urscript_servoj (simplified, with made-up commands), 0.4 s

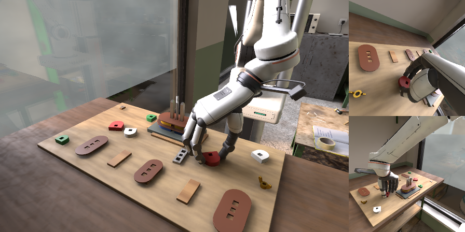R joints -17 17 113 -64 54 87, 622 54 33, 0 1 -100, 64 -77 0, 39, tips 22 39 176, 30 99 178, 6 100 177, -18 95 173, -39 98 155. Torso joints 459. Base. Camera 1054 184 380, -77 -44 -47, -51 86 1
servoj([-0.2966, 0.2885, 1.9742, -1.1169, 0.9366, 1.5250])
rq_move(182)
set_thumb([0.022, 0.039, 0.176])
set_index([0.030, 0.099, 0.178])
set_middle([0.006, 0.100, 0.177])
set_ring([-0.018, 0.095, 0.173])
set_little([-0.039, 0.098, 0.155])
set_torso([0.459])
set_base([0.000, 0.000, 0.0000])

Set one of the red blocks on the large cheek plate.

servoj([-0.2957, 0.2773, 1.9722, -1.1103, 0.9461, 1.5076])
rq_move(210)
set_thumb([0.022, 0.052, 0.173])
set_index([0.029, 0.089, 0.176])
set_middle([0.006, 0.094, 0.177])
set_ring([-0.018, 0.094, 0.173])
